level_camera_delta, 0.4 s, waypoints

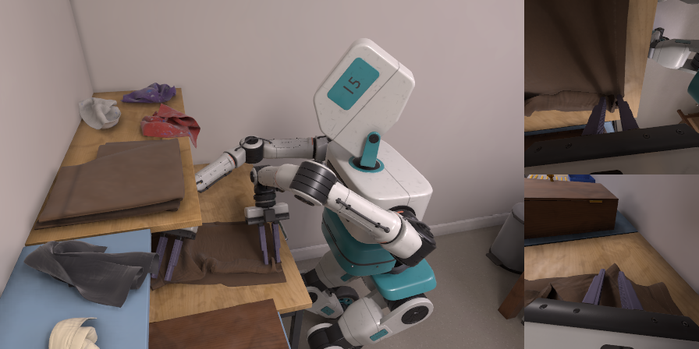R -271 795 655, -17 61 -77, -98 0 21, 31. L 50 787 720, 13 85 -51, 97 0 25, 26. Base. Camera 1575, 1 55 83, 100 -3 0

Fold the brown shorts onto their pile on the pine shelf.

R500503500501500499490 L500500500500500500489 B500500500
